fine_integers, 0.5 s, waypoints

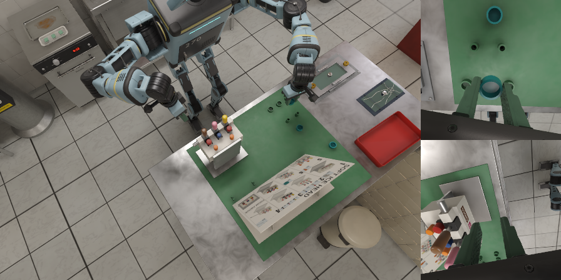R 483 -323 282, 13 18 -98, -99 0 -13, 29. L 632 148 135, 0 1 -100, -18 -98 -1, 30. Base. Camera 968 -447 1180, -34 16 -93, 55 83 -6
48296,-32253,28168,-20779,20537,492,2860,63219,14823,13541,-31225,2887,17,3031,0,0,0

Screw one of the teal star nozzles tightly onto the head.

48239,-23762,22188,-17041,18485,4436,5260,58029,6035,16240,-31136,3694,-33,0,-2,1,0
